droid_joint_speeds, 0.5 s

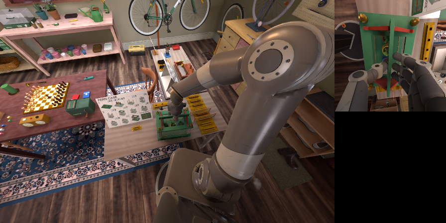R joints -1 22 38 131 -39 35 30, 404 239 244, 8 3 -100, 91 40 9, 10, tips 0 -19 176, 30 15 178, 0 14 178, -30 14 178. Torso joints 892. Base. Head 16 58. Camera 6 176 946, 50 15 -85, 28 -96 0

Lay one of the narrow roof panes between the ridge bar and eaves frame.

[0.34, -0.21, 0.20, -0.10, 0.28, 0.28, -0.58, 0.89, 0.000, -0.002, 0.000, 0.000, 0.005, 0.000, 0.000, 0.005, 0.000, 0.000, 0.005, 0.000, 0.000, 0.000, 0.000, 0.000, 0.00, 0.00]
